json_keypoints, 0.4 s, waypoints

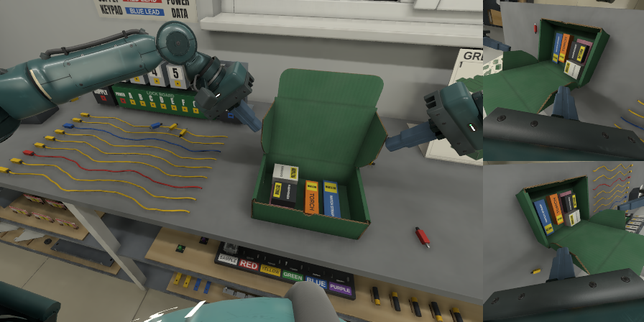R 509 -176 184, 19 63 -75, -2 77 64, 0. L 504 96 184, 17 -63 -75, -1 76 -65, 0. Base. Head 15 43. Camera 110 21 448, 71 19 -68, 26 -97 0
{"right": {"points": [486.2, -251.6, 274.6, 508.9, -183.9, 177.7, 508.5, -168.5, 190.5]}, "left": {"points": [483.6, 171.8, 274.7, 504.2, 103.3, 177.8, 504.4, 88.1, 190.7]}, "base": [0.0, 0.0, 0.000], "head": [0.259, 0.746]}

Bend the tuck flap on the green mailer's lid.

{"right": {"points": [522.1, -270.3, 285.3, 553.4, -205.8, 188.6, 555.0, -190.5, 201.4]}, "left": {"points": [521.0, 190.5, 285.0, 549.7, 124.7, 188.3, 551.8, 109.6, 201.2]}, "base": [-0.4, -0.6, 0.000]}
